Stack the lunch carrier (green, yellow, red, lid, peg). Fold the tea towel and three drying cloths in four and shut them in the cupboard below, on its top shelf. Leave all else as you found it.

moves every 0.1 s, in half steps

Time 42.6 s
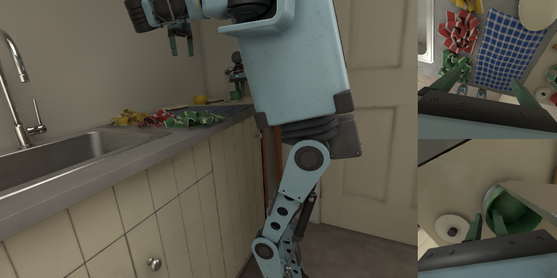C515 R545528588500600500426500567030e610435572 L476473503500600500551500586110e458446433

hold
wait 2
R500496500
R500490500
R501480498
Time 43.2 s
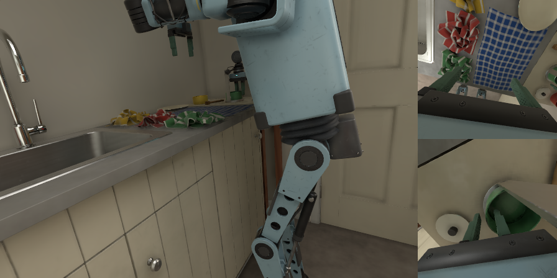C515 R545527588500600500426500567030e610435572 L476473503500600500551500586110e458446433

R501468498
R500458500
R497450501
R497442501
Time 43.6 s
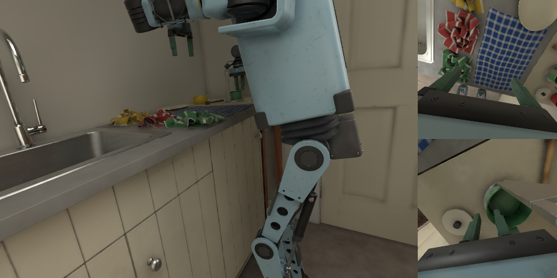C515 R545519588500600500426500567030e613433571 L476473503500600500551500586110e458446433

R497432503
R497428501
R497424501
R498424504
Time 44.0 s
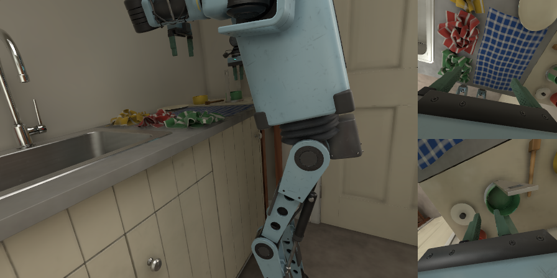C515 R544503588500600500426500567030e616429568 L476473503500600500551500586110e458446433

R496426505
R491432507e492462488
R483440510500500500503
R464460517500502500500
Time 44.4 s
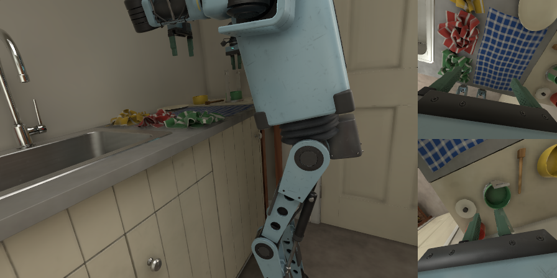C515 R542488590500600500426500567033e615421566 L476473503500600500551500586110e458446433

R445482527500504500500
R429496533500504500500
R422502536500504500503
R422506536500504500500
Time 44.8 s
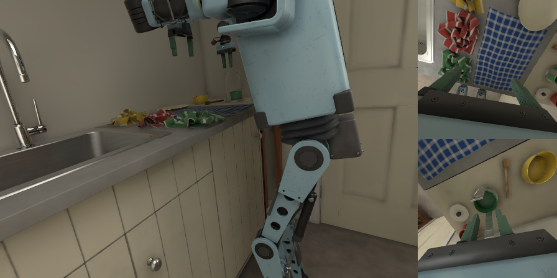C515 R528486596501600499428501569036e597416567 L476473503500600500551500586110e458446433

R422506536502504501500
R421504538502504501500
R423504537502504501504
R426510536502504501500
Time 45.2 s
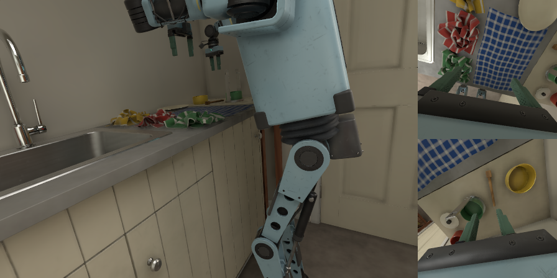C515 R511487604501600499430501571040e576417568 L476473503500600500551500586110e458446433

R432518532
R447536523499502502500e436544503
R462552517e455546505
R472562514502502501500
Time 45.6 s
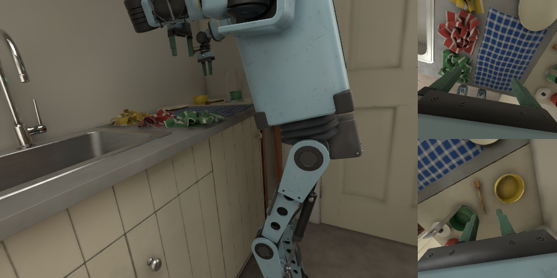C515 R498494609500600499431501572040e561426568 L476473503500600500551500586110e458446433

R476566509
R477570508
R477570508
R479564508
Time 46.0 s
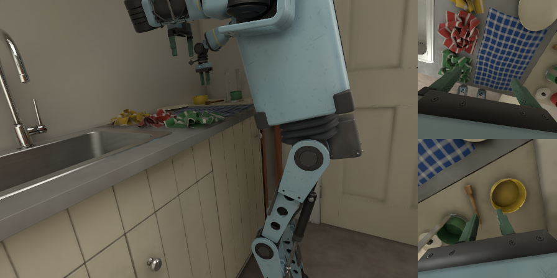C515 R493509611500600499431501573040e554436567 L476473503500600500551500586110e458446433

R482556507
R487538505
R493520501
R497508501
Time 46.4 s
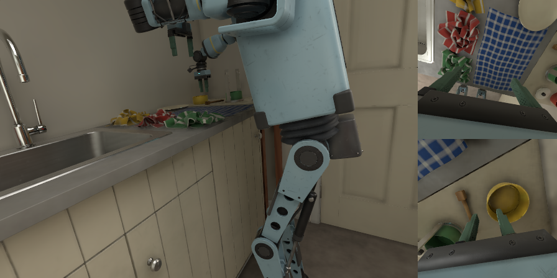C515 R490518612500600499431501573040e549443566 L476473503500600500551500586110e458446433

hold
hold
hold
R502512501499500497500e502510505 L499510502e497522507
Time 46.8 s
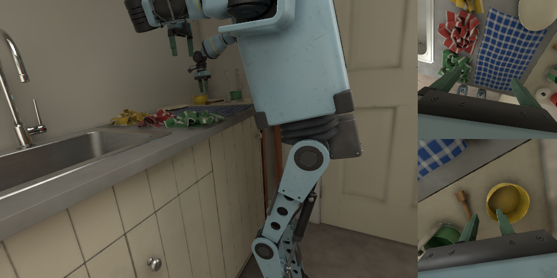C515 R490519612500600499431500573040e549444566 L476473503500600500551500586110e458446433

R503534499e509530519 L497530501499500497500e491556516
R503554499497500497500e517544531 L497548501497500497500e481568518
R499540502e523538534 L499540502e477550514
R497520501501500503500e525528528 L503524499501500503500e479532508
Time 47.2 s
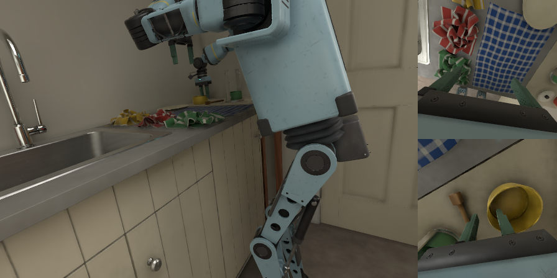C515 R490529611503600498431503573040e551452572 L475482504502600499551500586110e454458436

R496492500e523506517 L503500497e490506504
R498486499503500503500e510496507 L503490497501500503500
hold
hold
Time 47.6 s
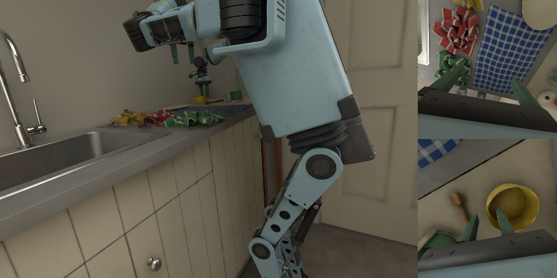C515 R490527612500600500431500573040e554452574 L476481503500600500550500586110e453458437

R500506500
L500502500
hold
R501504498500500500495
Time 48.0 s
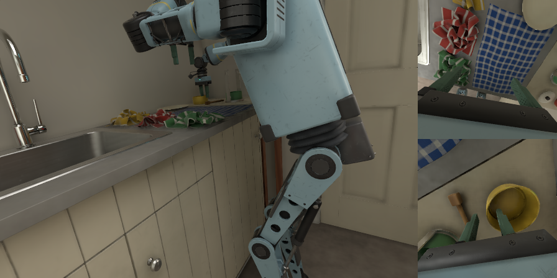C515 R490527612500600500431500573040e554453574 L476481503500600500551500586110e453458437

R501508498
R500512500500500500491
R500514500
R501514498
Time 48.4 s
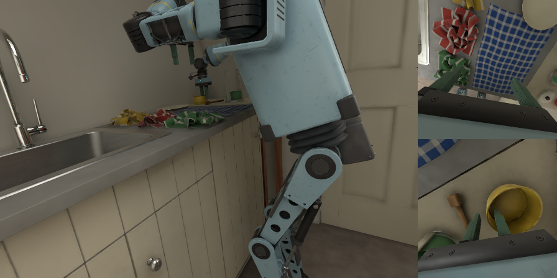C515 R490529612500600500431500573030e554454574 L476481503500600500551500586110e453458437

R501510498
R503508499
hold
R500502500
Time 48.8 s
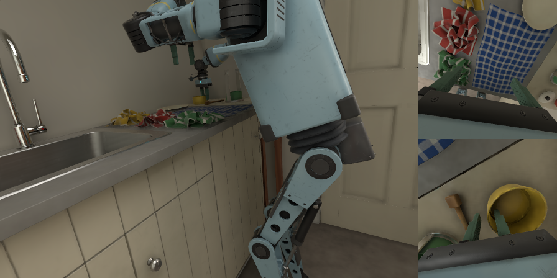C515 R490531611500600500431500573030e554454574 L476481503500600500551500586110e453458437

hold
hold
R500500500500500500485
hold
hold
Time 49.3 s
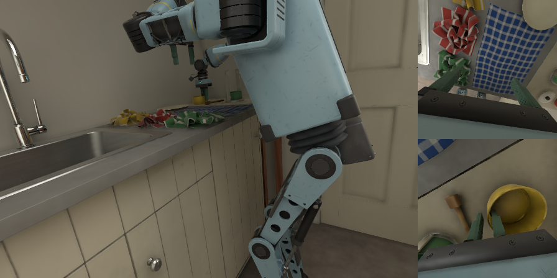C515 R490531611500600500431500573015e554454574 L476481503500600500551500586110e453458437

hold
R500500500500500500485
hold
hold
